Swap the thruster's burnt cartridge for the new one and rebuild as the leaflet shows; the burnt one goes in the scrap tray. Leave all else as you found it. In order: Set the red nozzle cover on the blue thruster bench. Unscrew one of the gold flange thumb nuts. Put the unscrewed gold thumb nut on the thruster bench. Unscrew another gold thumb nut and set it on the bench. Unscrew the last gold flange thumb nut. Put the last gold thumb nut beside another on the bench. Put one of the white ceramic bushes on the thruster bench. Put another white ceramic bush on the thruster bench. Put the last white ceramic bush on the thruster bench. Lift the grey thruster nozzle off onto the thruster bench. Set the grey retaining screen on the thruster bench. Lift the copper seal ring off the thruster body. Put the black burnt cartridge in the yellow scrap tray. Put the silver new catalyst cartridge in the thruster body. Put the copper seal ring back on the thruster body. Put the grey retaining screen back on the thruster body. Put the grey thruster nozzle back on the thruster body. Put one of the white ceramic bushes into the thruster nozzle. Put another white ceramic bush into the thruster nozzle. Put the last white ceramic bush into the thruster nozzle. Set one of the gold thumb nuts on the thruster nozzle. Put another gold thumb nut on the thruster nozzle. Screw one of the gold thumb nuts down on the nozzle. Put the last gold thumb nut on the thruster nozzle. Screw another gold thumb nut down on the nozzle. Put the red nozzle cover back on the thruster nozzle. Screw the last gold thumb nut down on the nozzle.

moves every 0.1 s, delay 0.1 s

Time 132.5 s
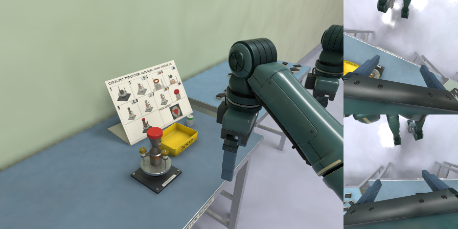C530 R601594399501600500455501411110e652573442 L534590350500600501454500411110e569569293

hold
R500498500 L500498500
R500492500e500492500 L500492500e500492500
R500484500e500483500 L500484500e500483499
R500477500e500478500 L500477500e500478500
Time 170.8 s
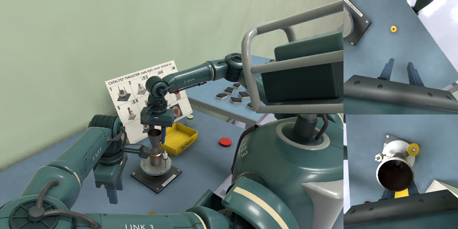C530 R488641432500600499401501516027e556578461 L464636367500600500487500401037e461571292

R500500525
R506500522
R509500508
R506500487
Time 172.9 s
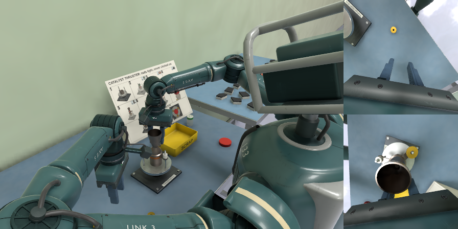C530 R488641433501600498401502516028e557579462 L464635367500600501487500401037e461571292

R509500508
R506500487
R499500476
R493500477
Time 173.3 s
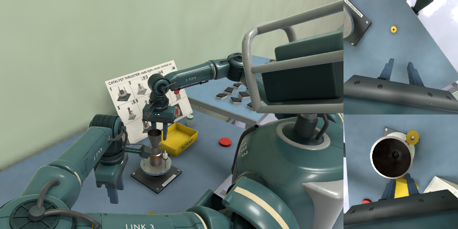C530 R489641436500600499401500517028e559577463 L464636367500600500487500401037e461571292

R491500492
R494499513
R500500525
R506500522
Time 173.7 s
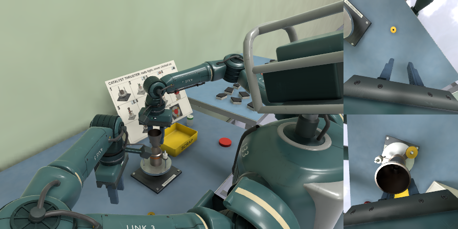C530 R488641435501600499401502516028e558578463 L464635367500600500487500401037e461571292

R509500507
R506500487
R499499476
R493499478
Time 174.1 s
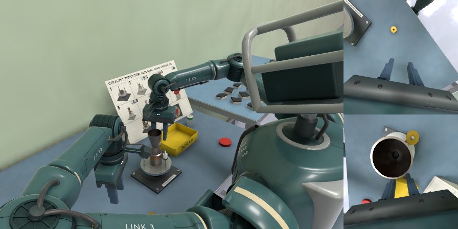C530 R489641436500600499401500517028e559578463 L464636367500600500487500401037e461571292

R491499492
R494500513
R500501525
R505500522
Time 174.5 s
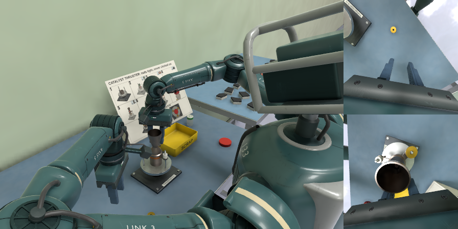C530 R488640435502600498401502516028e558579463 L464635367500600500487500401037e461571292

R509500508
R507500487e502493499
R499500476
R493500477
